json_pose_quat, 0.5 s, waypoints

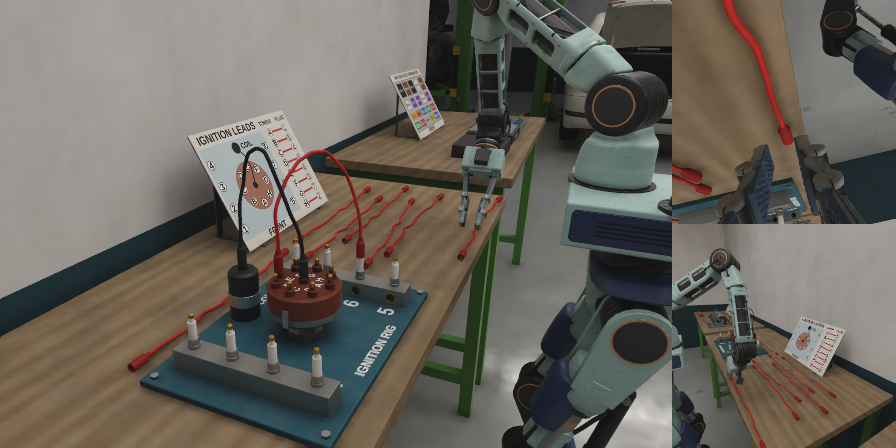R 301 -116 892, -1 71 -71, -100 -2 -1, 24. Base. Camera 98 1087 1328, 39 -85 -36, -91 -42 0
{"arm": {"position": [0.301, -0.116, 0.892], "rotation": [0.270, -0.659, 0.647, 0.271], "gripper": 0.024}, "base": [0.000, 0.000, 0.000]}

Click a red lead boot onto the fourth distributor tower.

{"arm": {"position": [0.300, -0.056, 0.855], "rotation": [0.272, -0.655, 0.652, 0.270]}}
